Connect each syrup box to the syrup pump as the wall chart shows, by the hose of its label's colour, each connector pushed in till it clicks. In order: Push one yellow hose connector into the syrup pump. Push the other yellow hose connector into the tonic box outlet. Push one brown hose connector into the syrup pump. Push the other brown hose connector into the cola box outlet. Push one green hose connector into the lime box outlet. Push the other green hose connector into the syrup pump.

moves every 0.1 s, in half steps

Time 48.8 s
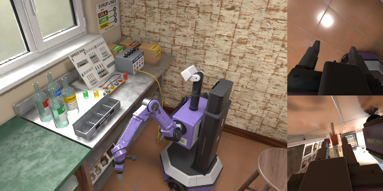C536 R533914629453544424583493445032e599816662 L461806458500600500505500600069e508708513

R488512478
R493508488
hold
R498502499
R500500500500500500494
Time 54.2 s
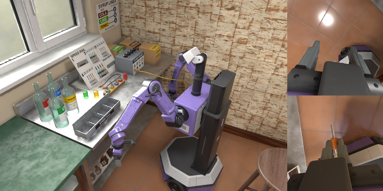C536 R563829670500600505598500483014e579693651 L461772458500600500505500600069e508675513

R500446500e500446500 L500444500e500444500
R500446500e499446502 L500446500e500444500
R500444500e500444500 L500444500e500444500
R500444500e500444500 L502444501e500444500
R500444500e500444500 L500444500e500444500
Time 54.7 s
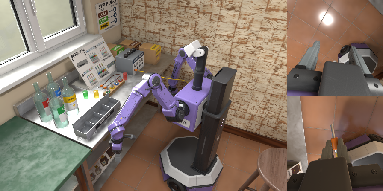C536 R563816670500600505598500483014e579682651 L461759458500600500505500600069e508664513

R500442500e500444500 L500442500e500444500
R500444500e500444500 L500444500e500444500
R500444500e500444500 L500446500e500444500
R500444500e500444500 L500444500e500444500
R500444500e500444500 L500444500e500444500
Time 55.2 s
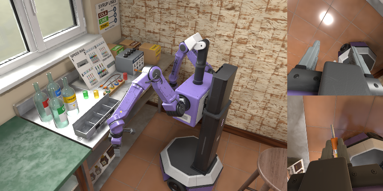C536 R563805670501600505598500483014e579671651 L461748458500600500505500600069e508652513

R500442500e502444501 L500442500e500444500
R500444500e500444500 L500444500e500444500
R500444500e500444500 L500444500e500444500
R500444500e500444500 L500444500e500444500
R500446500e499446502 L500446500e500444500
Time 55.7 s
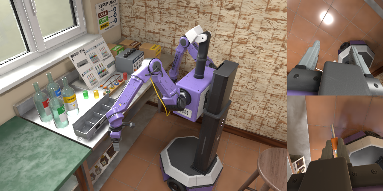C536 R563794670501600505598500483014e579659651 L461736458500600500505500600069e508641513

R500444500e502444501 L501444498e500444500
R500444500e500444500 L501444498e500444500
R500444500e500444500 L500446500e500444500
R500444500e500444500 L500444500e500444500
R500446500e500446500 L502446501e500444500
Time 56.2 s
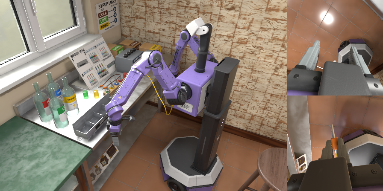C536 R563782670500600505598500483014e579648651 L461725458500600500505500600069e508629513

R500444500e502444501 L502444501e502444501
R500444500e500444500 L500444500e500444500
R500444500e500444500 L500444500e500444500
R501446498e500446500 L500444500e500444500
R500448500e499448502 L500448500e498446499
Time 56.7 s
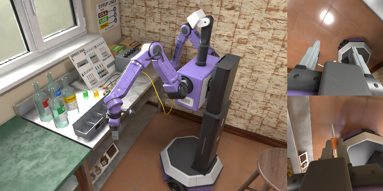C536 R563771670500600505598500483014e579636651 L461714458500600500505500600069e508618513

R500454500e495452504 L500454500e496448499
R500460500e494460506 L500462500e494452498
R500470500e495468504 L500470500e497464498
R500478500e499478502 L500478500e498476499
hold
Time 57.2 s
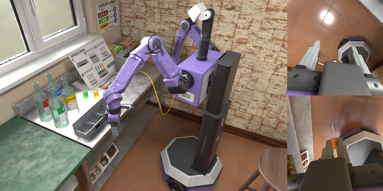C536 R563764670500600505598500483014e578629651 L461707458500600500505500600069e508609513

hold
hold
hold
hold
hold
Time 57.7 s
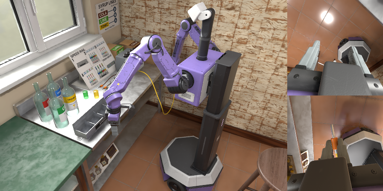C536 R563764670500600505598500483014e578628651 L461707458500600500505500600069e508609513

R501494498e500494500 L500494500e500494500
R501482498e500482500 L500484500e500482500
R500468500e500468500 L500468500e500468500
R500452500e503454499 L500452500e502454501
R502438501e505440496 L502438501e503446502
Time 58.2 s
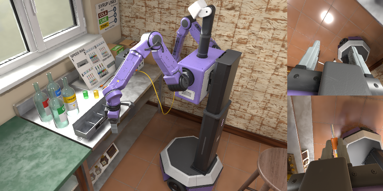C536 R563758670500600505598500483014e578624651 L461701458500600500505500600069e508605513

R502432501e508434496 L500432500e506442502
R502438501e504440498 L501438498e502444501
R500444500e502444501 L501444498e500446500
R500446500e499446502 L500446500e500446500
R498446499e500446500 L500446500e500444500
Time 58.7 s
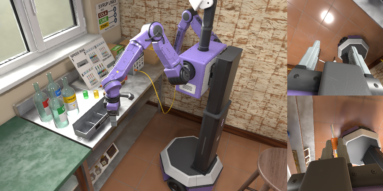C536 R563746670501600505598500483014e579612651 L461689458500600500505500600069e508593513

R500446500e500446500 L500446500e500444500
R500444500e500444500 L500444500e500444500
R500442500e500442500 L500442500e500444500
R500442500e500442500 L500442500e500444500
R500444500e500444500 L500444500e500444500
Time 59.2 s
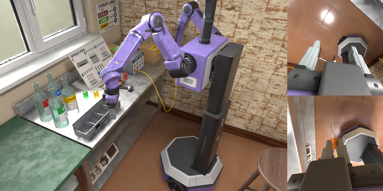C536 R563734670500600505598500483014e579600651 L461677458500600500505500600069e508582513

R500446500e500446500 L500446500e500444500
R500452500e498450503 L500452500e498446499
R500462500e494460506 L500462500e495452497
hold
hold
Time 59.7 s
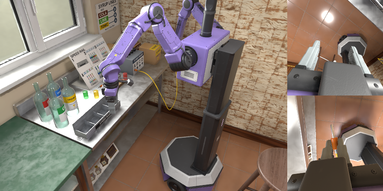C536 R563727671500600505598500483014e578591651 L461669458500600500505500600069e508571513

R501496498
hold
hold
hold
hold
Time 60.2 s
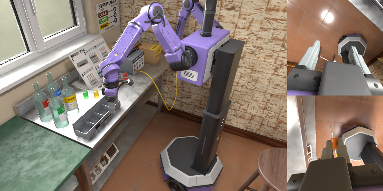C536 R563726670500600505598500483014e578590651 L461669458500600500505500600069e508571513

hold
hold
hold
R497496512503490499500
R491494528506478499500
R481488550510460499500
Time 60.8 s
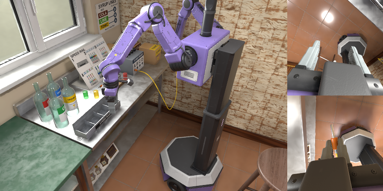C536 R562726673500600507599500490014e578590651 L461669458500600500505500600069e508571513

R475484567514444500500
R468480580519434501500
R465480585522428503500 L502498501
R462482585521428504500
R462486583519426508500
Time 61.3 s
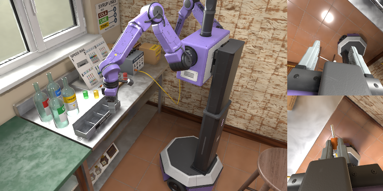C536 R555722689493598518593500536014e580591654 L461669458500600500505500600069e508571513

R460492579519428511500
R458498573518426512500
R457508565517428514500
R456518555514428514500
R459526540513436513500
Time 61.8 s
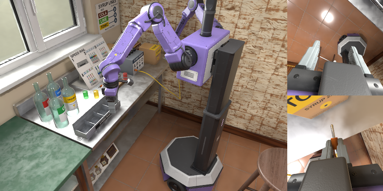C536 R546724702474594521563501578014e591596665 L461669458500600500505500600069e508571513

R467532528510446514500
R476526518508462510500
R486520510504476508500
hold
hold
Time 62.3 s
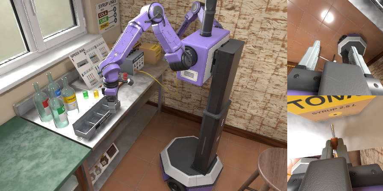C536 R542728706464592517544500590014e599606674 L461669458500600500505500600069e508571513

R498500499
hold
hold
hold
R499500509
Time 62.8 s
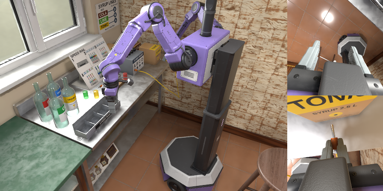C536 R542728705464591517544500590014e600606674 L461669458500600500505500600069e508571513

R496500517
R492500523
R486502524
R481500521
R479500517
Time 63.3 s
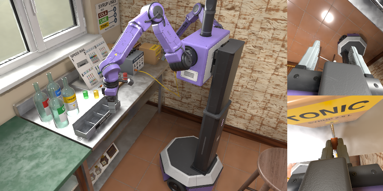C536 R540728710464592517544500590014e602609676 L461669458500600500505500600069e508571513

R477500513
R477500513
R475502512
R475504512e497520505
R473504511e492520504
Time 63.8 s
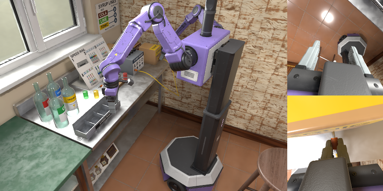C536 R536729712464592517544500590014e602613677 L461669458500600500505500600069e508571513

R473504511e493518503
R472504513e492518502
R471504514e492518502
R476504511e496514502
R483504508
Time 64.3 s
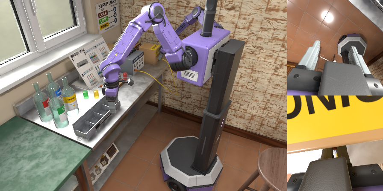C536 R533729714464592517544500590014e601616678 L461669458500600500505500600069e508571513

hold
R487504506502500501500
hold
hold
hold
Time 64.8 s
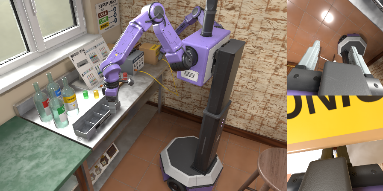C536 R533729714464592518544500590014e601616678 L461669458500600500505500600069e508571513

R493502503 L496484514500504500500
R498502499499500502514 L496468531500510500504
L498460568500516500500e533486558
R504500498500500500500 L502464602499522502503e541490587
R508482498501502498500 L506472629501524503500e549492600
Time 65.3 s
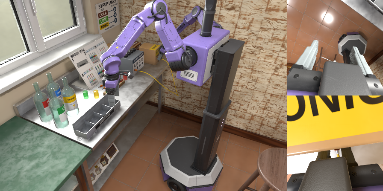C536 R532729713464592517544500590028e601616678 L461663469499600500514500599076e512569520

R514462493499504497504 L507482644501526503500
R521430480497508493500 L506492650502526501500
R523406462495510489509 L507498649502526501505
R522390445493512488500 L507500649503524499500e563506571
R517386432493512486509 L508500647503522499500
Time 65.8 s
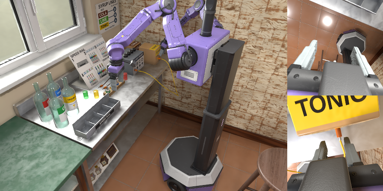C536 R536715709469593518548500588041e603602673 L462661496498600500530501595081e525568538

R513388422491514484500e523406448 L507500649502522501500e563504547
R509392417491514484511e522414445 L507500649502524501505e562494515
R507394411490514486500e522420442 L507500649502524501500e555486493
R506394408492512487510e522426438 L508500650503524502503e544484481
R503394406492512487500 L506500650503524502500e529484474
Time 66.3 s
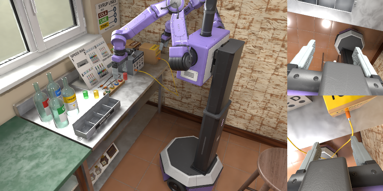C536 R538693692479597515557500582071e608583662 L463662526497600500545501589089e537568543

R501396405490512486511 L506500650503524502500e514484468
R501398405490512486500 L505502652504524501500e497486469
R501400405489512488509 L505506652504524501505e484492480
R502404410489512488500 L506514646504526501500e472500488
R502410417491512489503 L505522633503524502500e465506498
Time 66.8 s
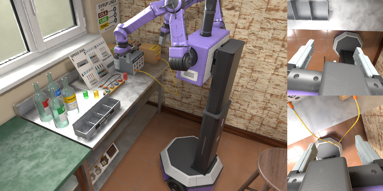C536 R538670672488599510564500577094e613572649 L464663559497600502561501579094e537566539

R501428433491510492500 L504532599503520502500
R502448451494506494500 L503536564503514502500
R500472471 L501528532
hold
L499504504503502499500
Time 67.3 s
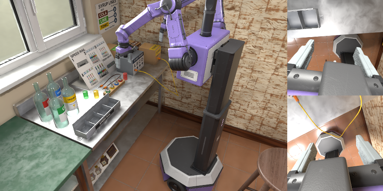C536 R538662664492599508567500574094e615568643 L464669569496600503567500574094e532568541

R501498498498500499500
hold
L500500500
hold
B500500496
B500500483
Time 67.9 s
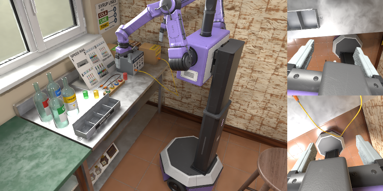C536 R538661664493599507567500574094e615568643 L464669570496600504567500574094e531568541

R502500501 B500500464
L502498504 B500500448
L504498505 B500500438
R505500503 L504498505499502502500 B500500435
L502500501 B500500438
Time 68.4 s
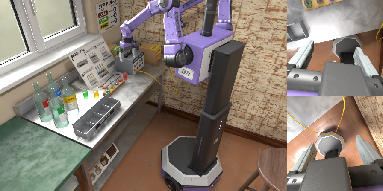C536 R561662673494599508580500561094e632568638 L471668594497600504580500560094e531568553

B500500448
B500500464
R497500498 L498500496 B500500483
B506500496
R494500498 L496500495 B517500501
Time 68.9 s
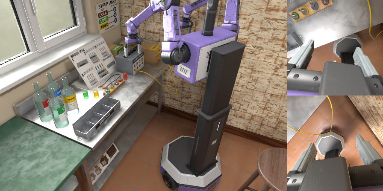C536 R575661677495599509586500551094e642568634 L476668608497600505587500550094e531568561

B531500500
L493506507498498499500 B543500499
B553500499
B559500499
B562500499
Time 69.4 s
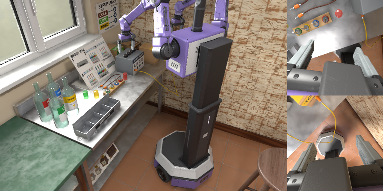C536 R561662696495599509586500551094e628568653 L462669628497600504586500551094e518568580

B562500498
B558500498
B550500499
B538500500
B525500500
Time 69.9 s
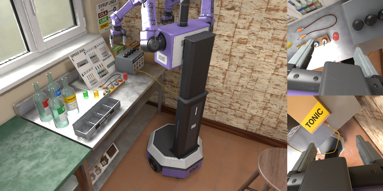C536 R544662720495600508586500551094e612568676 L446669652498600504586500550094e502568603

B512500500
B503500506
B499500519
B499500534
R496502499 L496502499 B500500548
